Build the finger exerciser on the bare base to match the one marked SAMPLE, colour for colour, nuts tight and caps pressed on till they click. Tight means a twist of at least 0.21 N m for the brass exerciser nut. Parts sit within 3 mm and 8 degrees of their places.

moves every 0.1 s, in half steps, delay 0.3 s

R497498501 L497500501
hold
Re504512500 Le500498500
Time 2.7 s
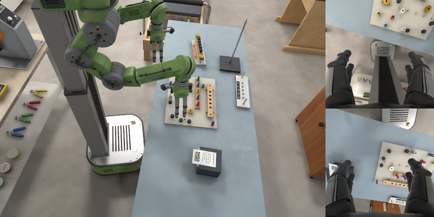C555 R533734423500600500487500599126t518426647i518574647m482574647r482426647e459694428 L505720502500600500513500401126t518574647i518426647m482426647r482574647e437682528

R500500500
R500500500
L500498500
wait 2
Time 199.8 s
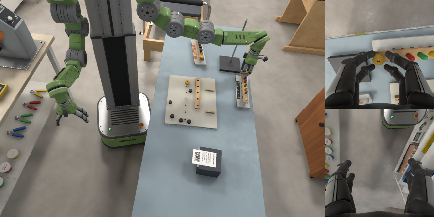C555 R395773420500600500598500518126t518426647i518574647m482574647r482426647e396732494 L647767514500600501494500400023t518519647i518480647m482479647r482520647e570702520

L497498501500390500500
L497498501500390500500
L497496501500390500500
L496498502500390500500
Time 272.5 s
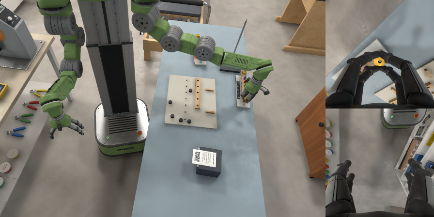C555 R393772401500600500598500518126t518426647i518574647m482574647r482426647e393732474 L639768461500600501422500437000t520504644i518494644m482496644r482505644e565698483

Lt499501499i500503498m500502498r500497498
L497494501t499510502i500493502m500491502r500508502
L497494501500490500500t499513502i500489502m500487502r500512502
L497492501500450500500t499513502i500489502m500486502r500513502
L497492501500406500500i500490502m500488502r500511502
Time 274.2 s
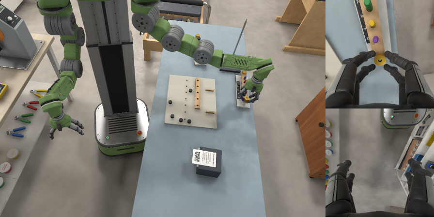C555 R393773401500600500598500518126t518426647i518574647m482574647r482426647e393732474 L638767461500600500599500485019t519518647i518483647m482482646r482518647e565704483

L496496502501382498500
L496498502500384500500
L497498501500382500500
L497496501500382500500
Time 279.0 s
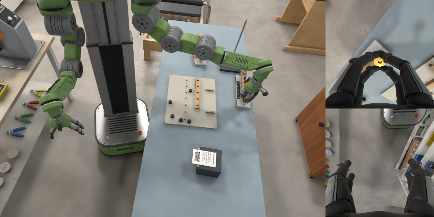C555 R393772401500600500598500518126t518426647i518574647m482574647r482426647e393733474 L639769461500600501416500445000t520503645i518495646m482496645r482506646e565696483

Lt499496497i500512493m500509495r500488494
L496492500t499507500i500499498m500497499r500501499
L496490500498490499500t499514501i500489500m500488501r500510500
L497490501498452499500t499514502i500488500m500488501r500511501
L497488501500412500500t499512502i500488501m500488502r500512502
L496494502500392500500t500504501i500493501m500493501r500509501
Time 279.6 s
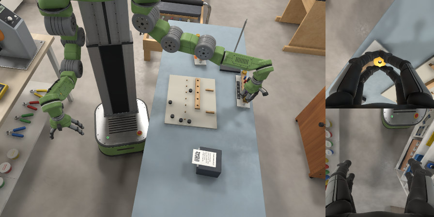C555 R393772401500600500598500518126t518426647i518574647m482574647r482426647e393733474 L639769461500600501416500446000t520504645i518494646m482494645r482507646e565696483

L496498502500388500500i500498500m500498500r500502500
L498500503500390500500t500498500i500501500m500501500r500499500
L498498503500390500500
L496496502500390500500r500498500
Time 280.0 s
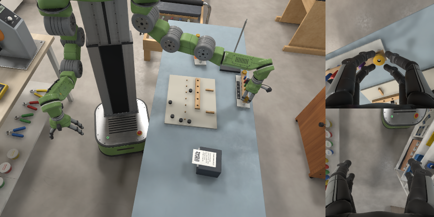C555 R393773401500600500598500518126t518426647i518574647m482574647r482426647e393732474 L638767460500600500456500410022t518519647i518482647m482481647r482519647e565698483

L496496502500390500500m500501500
L497496501500388500500
L497498501500388500500
L496498502500390500500
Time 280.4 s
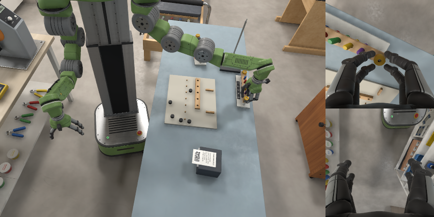C555 R393772401500600500598500518126t518426647i518574647m482574647r482426647e393733474 L639767461499600500536500407019t518517647i518482647m482482647r482518647e565701483

L496498502501390498500
L496498502501390498500
L497498501500390500500
L497496501498388499500
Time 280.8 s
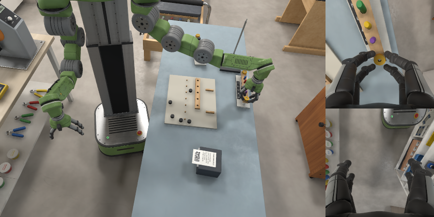C555 R393773401500600500598500518126t518426647i518574647m482574647r482426647e393733474 L639767461499600500593501463019t518517647i518482647m482482647r482518647e565703483

L497496501500388500500
L496498502500390500500
L497496501500390500500
L496500502500390500500
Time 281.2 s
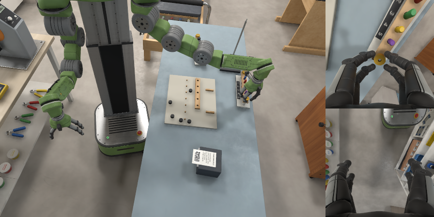C555 R393773401500600500598500518126t518426647i518574647m482574647r482426647e393732474 L639767460500600500590500544019t518517647i518482647m482482647r482518647e565705483

L496498502500388500500
L496496502498390499500
L497496501498390499500
L497498501500390500500
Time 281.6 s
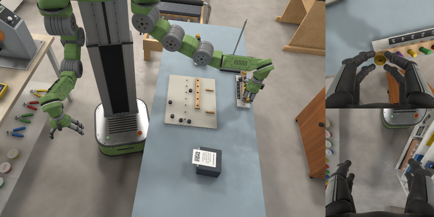C555 R393773401500600500598500518126t518426647i518574647m482574647r482426647e393733474 L638767461500600500519500598019t518517647i518482647m482482647r482518647e565706483

L499496502500390500500
L496498502500390500500
L496498502500388500500t500497500i500503500m500503500r500497500
L497500501500388500500t500494500i500505500m500505500r500495500
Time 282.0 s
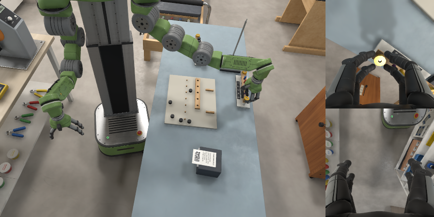C555 R393772401500600500598500518126t518426647i518574647m482574647r482426647e393732474 L639767460500600500441500580019t518517647i518482647m482482647r482518647e565707483

L497502501500398500500m500505500r500495500
L496502502500436500500t500494500i500505500m500505500r500494500
L496502502499484497500t500495500i500505500m500505500r500494500
L497502501499542497500t500495500i500505500m500505500r500494500
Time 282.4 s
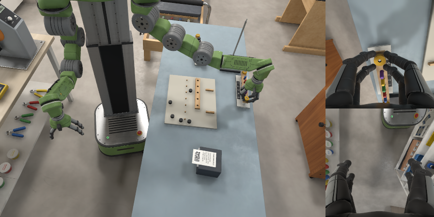C555 R393773401500600500598500518126t518426647i518574647m482574647r482426647e393732474 L638767460500600501402500521014t518515647i518484647m482484647r482516647e565706483

L497500501500588500500t500499499i500501499m500501499r500498499
L499498502500608500500t500494497i500509496m500509496r500490495
L499498502500612500500t500489495i500516493m500516493r500483492
L497498501500610500500t500486493i500521490m500520490r500478489
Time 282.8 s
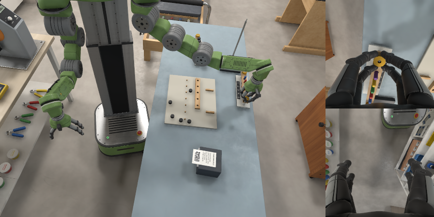C555 R393773401500600500598500518126t518426647i518574647m482574647r482426647e393732474 L638768461500600500401500515002t519507647i518490647m482491647r482510648e564707483

L497496501500610500500t499487494i500518491m500517491
L496496502500612500500m500516492r500482491
L496494502500612500500t499490495
L497494501500612500500
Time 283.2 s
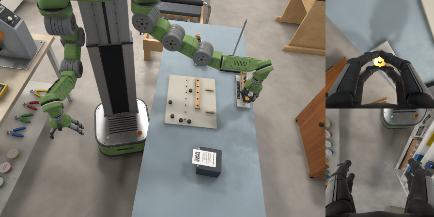C555 R393773401500600500598500518126t518426647i518574647m482574647r482426647e393733474 L639769461500600500436500577000t519504645i518494645m482495645r482507645e564707483

L497494501500610500500
L496494502500610500500
L496494502500612500500
L496494502500612500500
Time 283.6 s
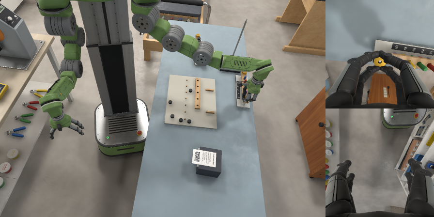C555 R393772401500600500598500518126t518426647i518574647m482574647r482426647e393733474 L639769460500600500523500597000t520503645i518494645m482496645r482506645e565706483

L497494501500612500500
L497494501498612499500
L497494501498610499500
L497494501501610498500
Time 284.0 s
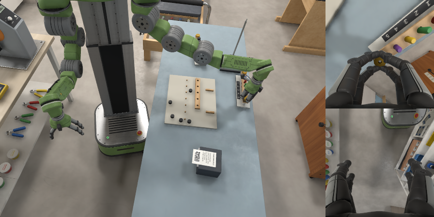C555 R393773401500600500598500518126t518426647i518574647m482574647r482426647e393732474 L639769461499600500588501548000t520503645i518494645m482496645r482506645e565704483

L497494501501610498500
L497494501500612500500
L497494501500612500500
L497494501498612499500
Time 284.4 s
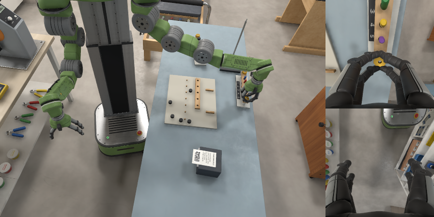C555 R393772401500600500598500518126t518426647i518574647m482574647r482426647e393732474 L639769461500600500598500479000t520503645i518494645m482496645r482506645e565703483

L497494501498610499500
L497494501500610500500
L497494501500612500500
L497494501500612500500
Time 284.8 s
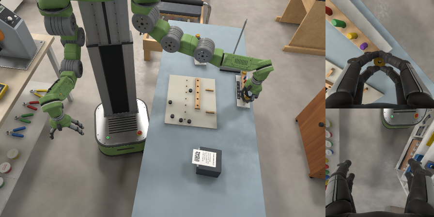C555 R393772401500600500598500518126t518426647i518574647m482574647r482426647e393733474 L639769461500600500550500413000t520502645i518494645m482496645r482506645e565701483

L497494501500610500500
L497494501500610500500
L497494501498602499500
L497494501498566499500
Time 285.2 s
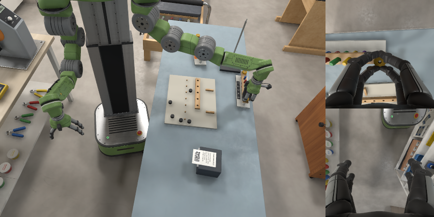C555 R393772401500600500598500518126t518426647i518574647m482574647r482426647e393733474 L639769461499600500470500405000t520502645i518494645m482496645r482506645e565697483

hold
L496494500500504500500
hold
hold
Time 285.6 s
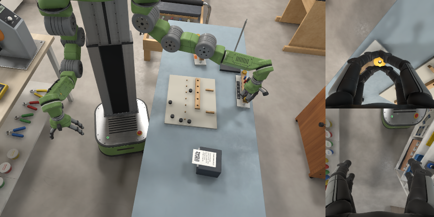C555 R393772401500600500598500518126t518426647i518574647m482574647r482426647e393733474 L639769461500600500416500445000t520502645i518494645m482496645r482506645e565694483

L496492500m500515492
Lt499496497i500510495m500508495r500489494e500504500
L497490501t499507500i500498499m500496499r500502499e500510500
L497488501500492500500t499514502i500490502m500488502r500510501
L497488501500452500500t499514502i500489501m500487502r500512501
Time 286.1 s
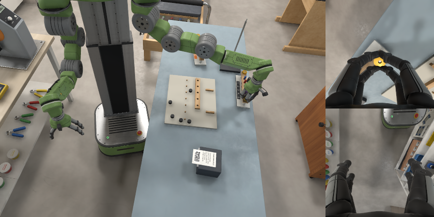C555 R393772401500600500598500518126t518426647i518574647m482574647r482426647e393733474 L639769461500600500415500447000t520502645i518494645m482496645r482506645e565694483

L496488500500412500500t499512502i500489502m500488502r500511502
L495496502500392500500t499505501i500495501r500508501
L496500502500390500500t500501500m500498500r500502500
L498500503500390500500t500498500m500501500r500499500
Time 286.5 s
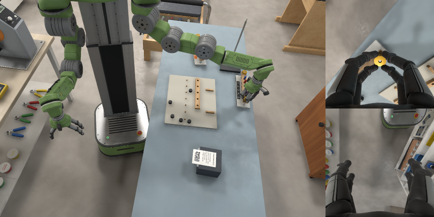C555 R393772401500600500598500518126t518426647i518574647m482574647r482426647e393733474 L639767460500600500429500429015t519516646i518485646m482485646r482515646e565696483

L496498502500390500500i500501500
L496496502500390500500
L496498502500392500500
L496496502501390498500
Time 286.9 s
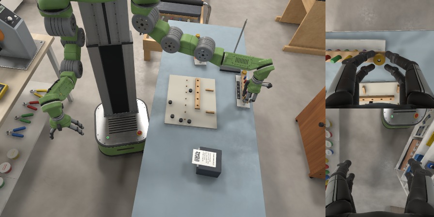C555 R393773401500600500598500518126t518426647i518574647m482574647r482426647e393733474 L639767460499600500493500400021t518519647i518482647m482481647r482519647e565699483

L496498502500390500500
L497500501500390500500
L497496501500390500500
L496498502500390500500
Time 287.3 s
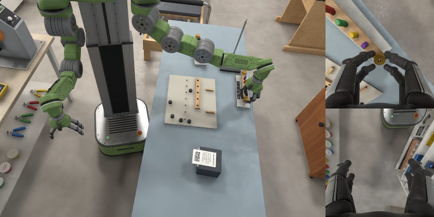C555 R393773401500600500598500518126t518426647i518574647m482574647r482426647e393733474 L639767461500600500568500427019t518517647i518483647m482482647r482518647e565703483

L496498502500390500500
L497496501500392500500
L497498501500392500500
L497498501500390500500
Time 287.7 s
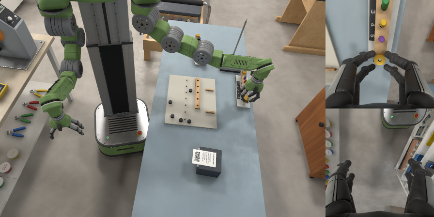C555 R393773401500600500598500518126t518426647i518574647m482574647r482426647e393733474 L639767461500600500599500511019t518517647i518483647m482482647r482518647e565705483

L496496502500390500500
L496496502500392500500
L496498502500390500500
L497498501500390500500
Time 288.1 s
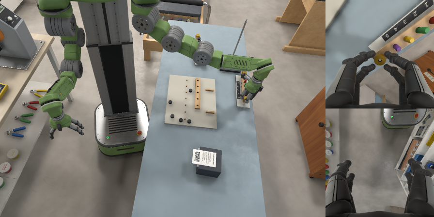C555 R393773401500600500598500518126t518426647i518574647m482574647r482426647e393733474 L639767460500600500568500573019t518517647i518483647m482482647r482518647e565706483

L497498501500390500500
L497496501501390498500
L496498502501392498500
L496498502498392499500
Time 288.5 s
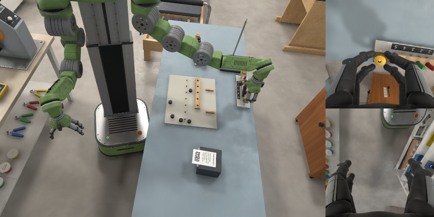C555 R393773401500600500598500518126t518426647i518574647m482574647r482426647e393733474 L638767461500600500493500600019t518517647i518483647m482482647r482518647e565707483

L498498503498390499500t500497500i500504500m500503500r500497500
L499500502500390500500t500495500i500506500m500505500r500494500
L497502501500398500500t500494500m500505500
L497502501500436500500t500494500i500506500m500506500r500494500
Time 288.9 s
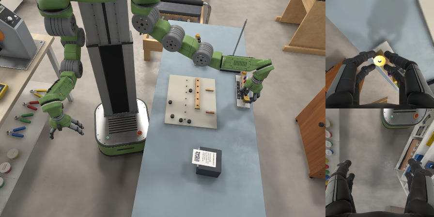C555 R393773401500600500598500518126t518426647i518574647m482574647r482426647e393733474 L638767461500600500416500555019t518517647i518483647m482482647r482518647e565708483

L496502502498484499500t500495500i500506500m500506500r500494500
L496500502498542499500t500495500i500506500m500506500r500499500
L496500502500586500500t500499499i500507499m500501499r500500499
L497498501500606500500t500494498i500510496m500508497r500490496
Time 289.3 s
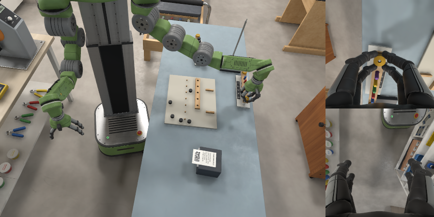C555 R393773401500600500598500518126t518426647i518574647m482574647r482426647e393733474 L639768460500600501400500500005t518510647i518489647m482488647r482512647e565707483

L497498501500610500500t500490495i500517492m500515493r500482493
L497498501500612500500t500485493i500521488m500521490r500477489
L496496502500610500500i500520489r500480490
L496496502500610500500m500518491
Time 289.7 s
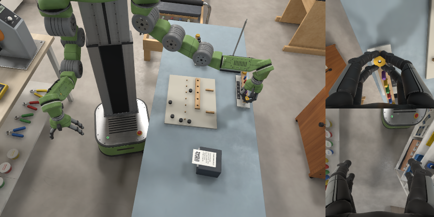C555 R393773401500600500598500518126t518426647i518574647m482574647r482426647e393733474 L639768461500600500413500549000t519508646i518493647m482491646r482511647e565707483

L496496502500610500500t499490495
L496494502500610500500
L496494502498610499500
L496494502498610499500
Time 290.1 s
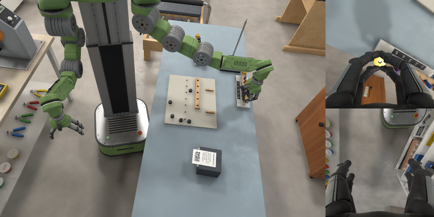C555 R393773401500600500598500518126t518426647i518574647m482574647r482426647e393733474 L639769460500600500477500597000t520503645i518495646m482495645r482507646e565707483

L497494501500610500500
L497494501501610498500
L497494501501610498500
L499494502500610500500
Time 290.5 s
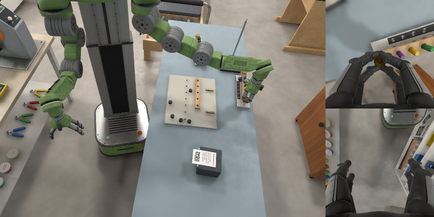C555 R393772401500600500598500518126t518426647i518574647m482574647r482426647e393733474 L638769460500600499556501583000t520502645i518495646m482495645r482507646e564707484

L499494502500610500500
L497494501500610500500
L497494501500610500500
L497494501498610499500
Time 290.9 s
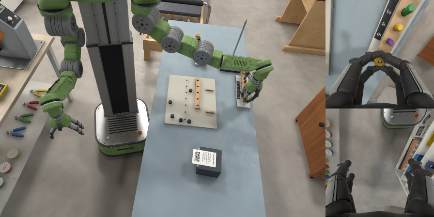C555 R393772401500600500598500518126t518426647i518574647m482574647r482426647e393733474 L638769461499600500600501506000t520502645i518495646m482496645r482506646e565704483

L497494501498610499500
L497494501500612500500
L497494501500610500500
L497494501498610499500
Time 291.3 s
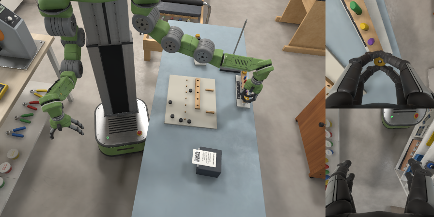C555 R393772401500600500598500518126t518426647i518574647m482574647r482426647e393733474 L638769461499600500579501439000t520502645i518495646m482496645r482506646e565702483

L497494501498610499500
L497494501498610499500
L496494500500610500500
L496494500500610500500
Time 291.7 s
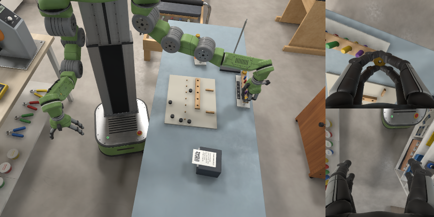C555 R393773401500600500598500518126t518426647i518574647m482574647r482426647e393733474 L639769461499600500508500400000t520502645i518495646m482496645r482506646e565699483

L496494500500604500500
L496494500498564499500
L496494500498522499500
L496494500500504500500
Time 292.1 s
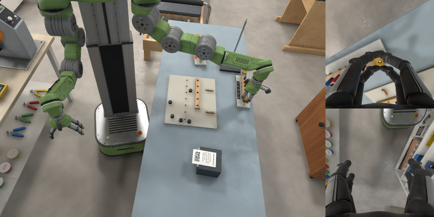C555 R393772401500600500598500518126t518426647i518574647m482574647r482426647e393733474 L639769461499600501433500426000t520502645i518495646m482495645r482506646e565695483

hold
hold
L496492500
Lt499496497i500511493m500510494r500488494e500506500
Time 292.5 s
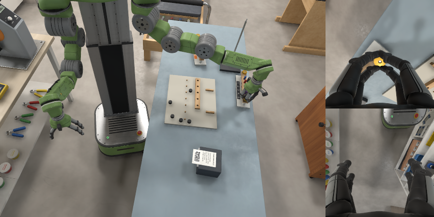C555 R393772401500600500598500518126t518426647i518574647m482574647r482426647e393733474 L639769461500600500414500449000t520502645i518495646m482496645r482506646e565694483

L496490500t499507500i500498498m500497499r500501499
Re501498498 L496488500498490499500t499514502i500489500m500488501r500510501e499516502
L497486501500452500500t499515502i500488501m500488501r500511501
L497486501500412500500t499513502i500488501m500488501r500512501
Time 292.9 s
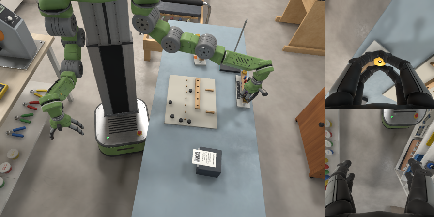C555 R393772401500600500598500518126t518426647i518574647m482574647r482426647e393733474 L639769461500600501414500449000t520503645i518494646m482495645r482507646e565695483

L495494502500392500500t499504501i500494501m500494501r500508501
L495502504500388500500i500499500m500498500r500502500
L498502503500388500500t500498500m500501500r500499500
L498498503500390500500
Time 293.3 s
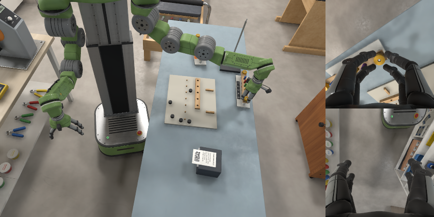C555 R393773401500600500598500518126t518426647i518574647m482574647r482426647e393733474 L638767460500600500453500412022t518520647i518481646m482481646r482519647e565699483

L496496502500390500500r500498500
L495498502500388500500
L497498501500388500500
L497498501500390500500
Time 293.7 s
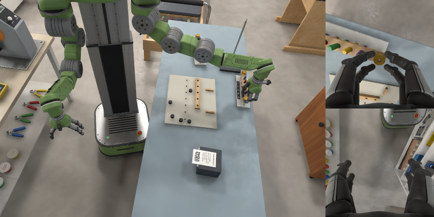C555 R393772401500600500598500518126t518426647i518574647m482574647r482426647e393733474 L639767461499600500523500403020t518518647i518482646m482482646r482518647e565701483

L496498502500390500500
L496498502500390500500
L496496502500388500500
L497498501500388500500
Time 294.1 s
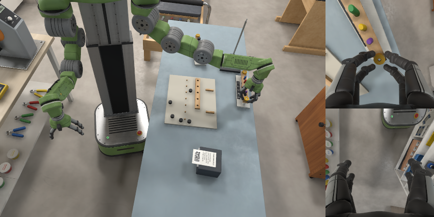C555 R393773401500600500598500518126t518426647i518574647m482574647r482426647e393733474 L639767460500600500587500451020t518518647i518482646m482482646r482517647e565704483

L497498501500388500500
L497496501500390500500
L496496502500390500500
L496498502500390500500
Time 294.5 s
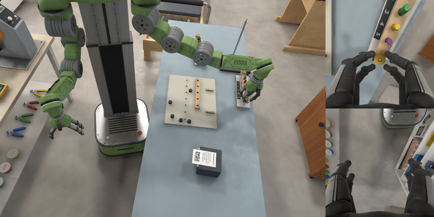C555 R393773401500600500598500518126t518426647i518574647m482574647r482426647e393733474 L639767460500600499591500541020t518518647i518482646m482482646r482517647e565707483

L496498502500388500500
L497498501500388500500
L497498501500388500500
L497498501500390500500
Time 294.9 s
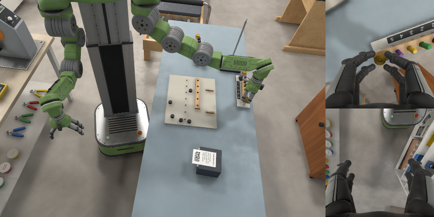C555 R393773401500600500598500518126t518426647i518574647m482574647r482426647e393733474 L638767461500600500541500591020t518518647i518482646m482482646r482517647e564708483

L499496502500390500500
L498496503500390500500
L496498502500388500500
L496498502498388499500t500496500i500502500m500502500r500497500
